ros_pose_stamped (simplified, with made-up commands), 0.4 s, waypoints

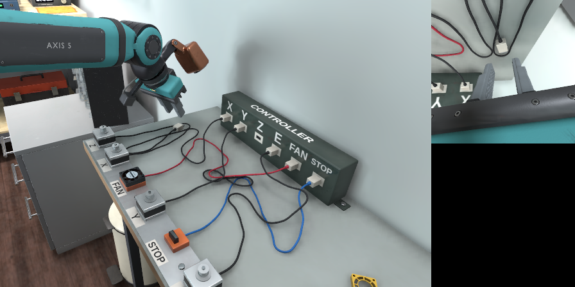R 716 37 68, 50 1 -87, -2 100 0, 30. Camera 172 -453 439, 70 46 -55, 57 -82 5
pose: {position: {x: 0.7165, y: 0.0365, z: 0.0684}, orientation: {x: -0.009, y: 0.966, z: 0.002, w: 0.257}}
gripper: {position: 0.0299}

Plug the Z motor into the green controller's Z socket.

pose: {position: {x: 0.7253, y: 0.0372, z: 0.0210}, orientation: {x: -0.009, y: 0.966, z: 0.002, w: 0.257}}
